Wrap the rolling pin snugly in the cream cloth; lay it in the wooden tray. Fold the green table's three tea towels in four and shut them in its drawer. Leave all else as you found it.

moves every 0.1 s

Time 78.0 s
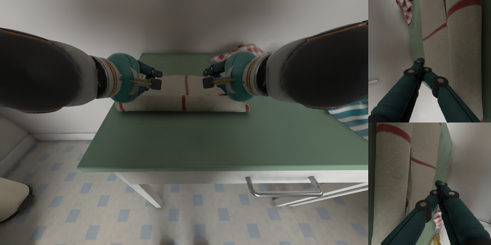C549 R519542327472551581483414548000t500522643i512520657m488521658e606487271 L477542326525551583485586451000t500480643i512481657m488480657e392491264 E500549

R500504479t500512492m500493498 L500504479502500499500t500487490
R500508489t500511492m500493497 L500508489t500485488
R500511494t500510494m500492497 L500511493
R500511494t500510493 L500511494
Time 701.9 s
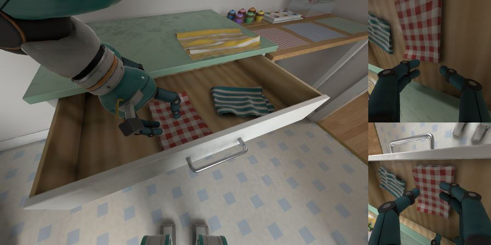C554 R489555293539590517417543465039t500472646i512527647m488527647e533473285 L463558324541589521415545474039t500529646i512473647m488473647e394463274 E500554

R518476509500505508500i500502500 L499473498498503509500t500502500i500498500m500498500
R524478513500506508500t500497500i500503500m500503500 L500475498499504509500t500503500i500497500m500497500
R527479515500507508500 L500478497499504509500
R527478516500507508500t500497500i500503500m500503500 L501477498499504509500t500503500i500497500m500497500
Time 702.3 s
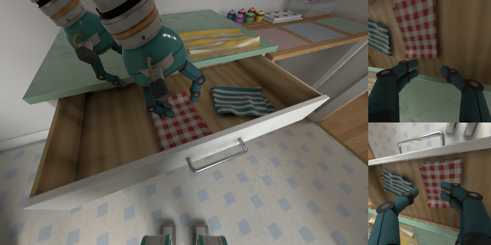C554 R499545299529595514409532473044t500469646i512530647m488530647e550465291 L463547323529594517408533479045t500531646i512470647m488470647e396452276 E500554

R527479515500507508500 L501477498499504509500t500502500
R527479515500507508500t500498500i500503500m500503500 L501477498499505509500t500502500i500497500m500497500
R527479515500507508500i500502500 L500477498499504508500i500498500m500498500
R527479515500506508500t500497500i500502500m500503500e540484495 L500477498499504508500t500502500i500498500m500498500
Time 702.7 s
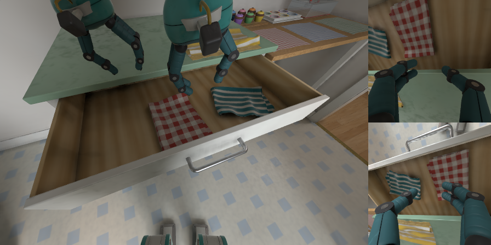C554 R511536305518598512403520483049t500467646i512533647m488533647e570459291 L463537322518597514403520484049t500533646i512467647m488467647e399444277 E500554

R526483515501505506500 L500482499499504507500t500502500
R526487515501504505500t500497500i500503500m500502500 L500486499500504506500t500503500i500498500m500498500
R526490515501504504500i500502500 L500488500501503505500i500498500m500498500e507488501
R527488515501504504500t500498500i500503500m500502500 L500487500501503505500t500503500i500497500m500497500e507487501
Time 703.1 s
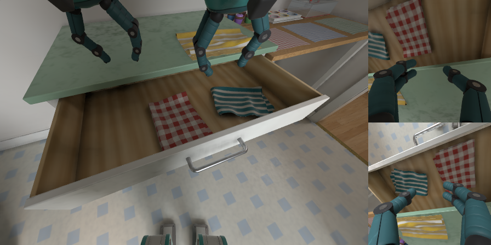C554 R522530312511599513401512490054t500464646i512535647m488535647e584454288 L463531322510599514401512490054t500536646i512465647m488465647e402439277 E500554

R527488515501504505500 L500487499500504505500t500502500
R526490515501503505500t500497500i500503500m500503500 L501488499500504504500t500502500i500497500m500497500
R526489515501503504500 L501487500501503504500t500502500
R526488515501504504500t500497500i500503500m500503500 L500488499500503505500t500503500i500497500m500497500
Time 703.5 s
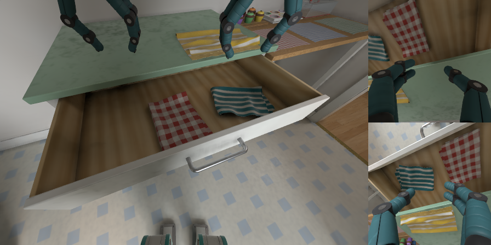C554 R533525319505599513400505495059t500461646i512537647m488537647e597452283 L463525321504599514400505495059t500538645i512463647m488463647e404434277 E500554

R526488515501504505500i500502500 L500488499500504505500t500502500
R525489515501503504500 L500488500501503504500
R516494509501502502500 L500492500501502503500
hold
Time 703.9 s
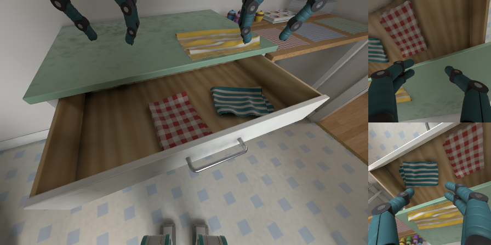C554 R541521324500599515400500499062t500460646i512539647m488539647e605450278 L463521321500599515400500500062t500540645i512461647m488461647e405431277 E500554

R499500500500500500500
R499500500
hold
B501499501
B501496504
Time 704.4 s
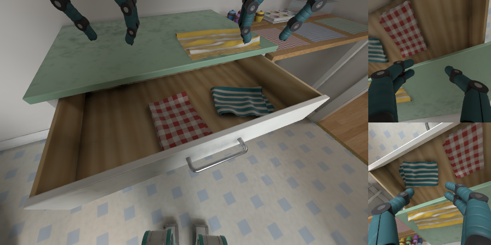C554 R541521324500599514400500499062t500460646i512539647m488539647e605450278 L462521321500599515400500500062t500540645i512461647m488461647e406431278 E500554

B501492507
B502489510
B503486513
B504484515
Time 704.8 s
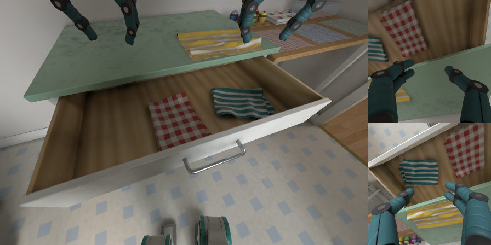C554 R541521324500599514400500499062t500460646i512539647m488539647e605450278 L462521321500599515400500500062t500540645i512461647m488461647e406431278 E500554

B505481518
B505478520
B506476523
B506474525
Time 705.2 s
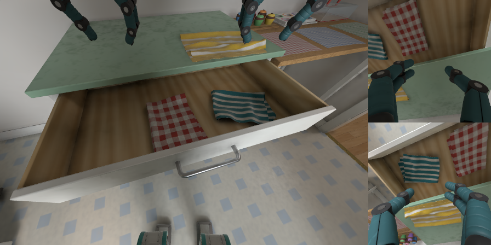C554 R541521324500599514400500499062t500460646i512539647m488539647e605450278 L462521321500599515400500500062t500540645i512461647m488461647e406431278 E500554

B507472527
B507470528
B508468530
B508466532
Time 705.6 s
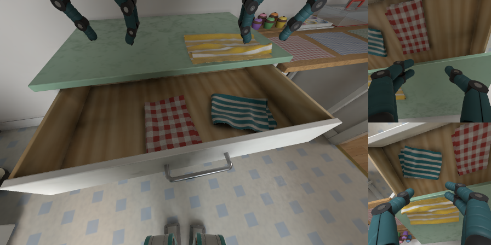C554 R541521324500599514400500499062t500460646i512539647m488539647e605450278 L462521321500599515400500500062t500540645i512461647m488461647e406431278 E500554

B509464534
B509463535
B509463535
B510462536
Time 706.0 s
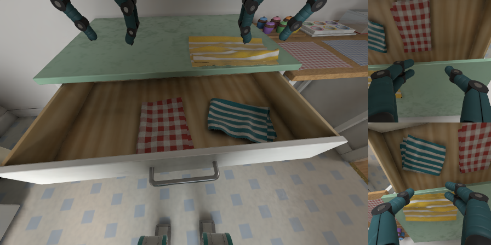C554 R541521324500599514400500499062t500460646i512539647m488539647e606450280 L462521321500599515400500500062t500540645i512461647m488461647e407431277 E500554

B510461536
B510462536
B509462537
B509462536
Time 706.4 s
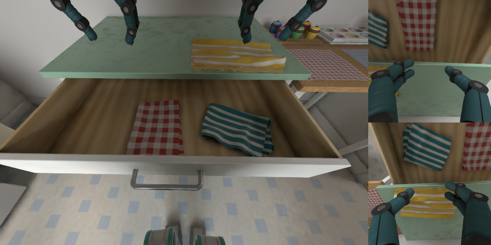C554 R541521324500599514400500499062t500460646i512539647m488539647e605450278 L462521321500599515400500500062t500540645i512461647m488461647e405431277 E500554

B509462535
B510463535
B509464534
B509465533
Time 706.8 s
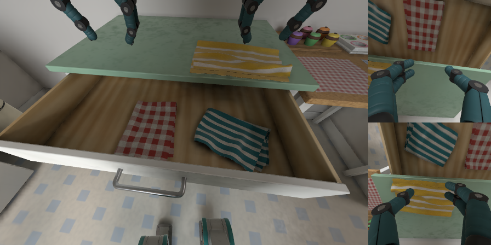C554 R541521324500599514400500499062t500460646i512539647m488539647e605450278 L462521321500599515400500500062t500540645i512461647m488461647e405431277 E500554

B508467532
B508468530
B507470528
B506472526
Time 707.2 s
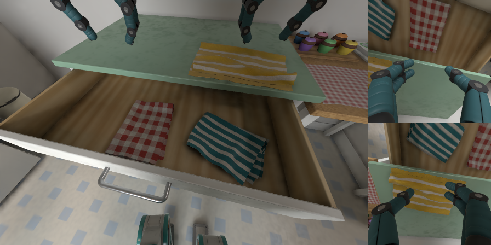C554 R541521324500599514400500499062t500460646i512539647m488539647e605450278 L462521321500599515400500500062t500540645i512461647m488461647e405431277 E500554

B506475524
B506477522
B505479520
B504482517
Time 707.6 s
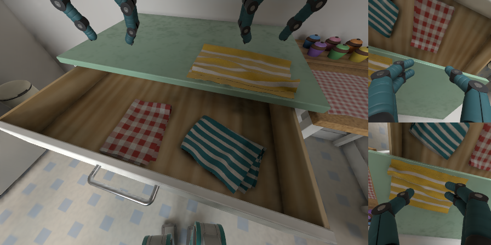C554 R541521324500599514400500499062t500460646i512539647m488539647e605450278 L462521321500599515400500500062t500540645i512461647m488461647e406431277 E500554

B503485514
B503488511
B502490509
B501493506
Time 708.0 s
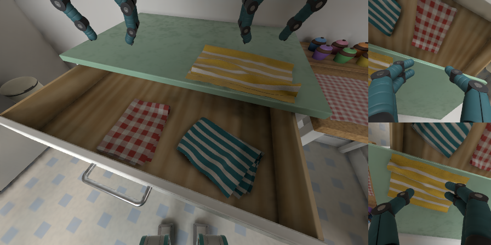C554 R541521324500599514400500499062t500460646i512539647m488539647e605450278 L462521321500599515400500500062t500540645i512461647m488461647e406431277 E500554

B501497503
hold
hold
hold
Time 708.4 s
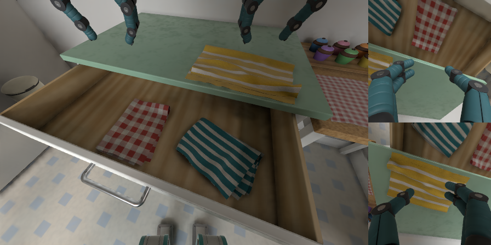C554 R541521324500599514400500499062t500460646i512539647m488539647e605450278 L462521321500599514400500500062t500540645i512461647m488461647e406431277 E500554

hold
hold
hold
hold
E491494
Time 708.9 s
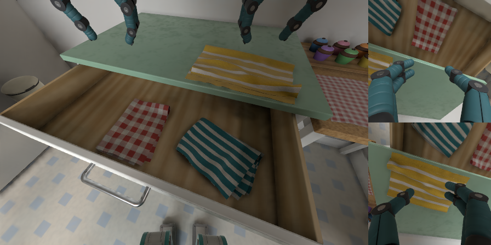C554 R541521324500599514400500499062t500460646i512539647m488539647e605450278 L462521321500599514400500500062t500540645i512461647m488461647e406431278 E500554

E468480
E441462
E425451
E432455
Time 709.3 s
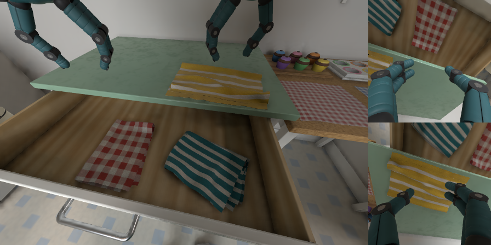C547 R522524328497599514402500479062t500460646i512539647m488539647e593453296 L446524310497599514402500480062t500540645i512461647m488461647e398434256 E489547

E456471
hold
hold
hold
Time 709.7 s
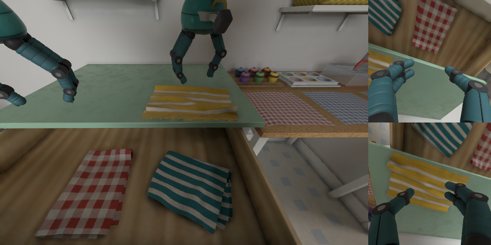C541 R507526329495599514406500465062t500460646i512539647m488539647e582455308 L434526299495599513406500465062t500540645i512461647m488461647e396436239 E480541

hold
hold
hold
R499500513500503500500 L513500508500502500500
R499503525499506500500 L526502516500504500500
